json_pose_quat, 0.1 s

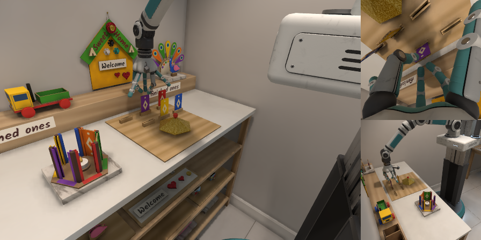R 700 -192 127, -1 0 -100, 98 -19 -1, 24, tips 0 -20 146, 112 -36 130, 12 17 147, -12 16 147, -113 -37 129. Base. Camera 138 480 435, 43 -78 -46, -86 -51 6
{"arm": {"position": [0.700, -0.192, 0.127], "rotation": [0.003, -0.771, -0.637, 0.001], "gripper": 0.024, "thumb": [0.000, -0.020, 0.146], "index": [0.112, -0.036, 0.130], "middle": [0.012, 0.017, 0.147], "ring": [-0.012, 0.016, 0.147], "little": [-0.113, -0.037, 0.129]}, "base": [0.000, 0.000, 0.000]}

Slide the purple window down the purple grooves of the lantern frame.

{"arm": {"position": [0.701, -0.190, 0.120], "gripper": 0.020, "thumb": [0.000, -0.017, 0.146], "middle": [0.010, 0.013, 0.146], "ring": [-0.010, 0.013, 0.147], "little": [-0.113, -0.037, 0.130]}}
